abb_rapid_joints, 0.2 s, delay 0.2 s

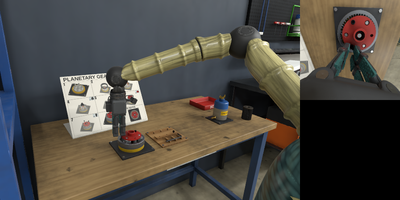R joints 127 16 54 91 -53 -70 -14, 769 21 81, 0 -1 -100, -94 34 0, 14. Torso joints 470. Base. Camera 66 376 473, 77 -56 -31, -58 -81 3
MoveAbsJ [127.0,16.5,53.8,90.9,-52.7,-70.4,-14.3], vmax, fine, tool0;
g_MoveTo 13.6;
Set_torso [469.6];
Set_base [0.0,0.0,0.0];

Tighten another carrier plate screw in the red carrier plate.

MoveAbsJ [125.3,17.8,56.7,91.7,-55.4,-72.2,-31.3], vmax, fine, tool0;
g_MoveTo 1.4;
Set_base [0.1,0.0,0.0];
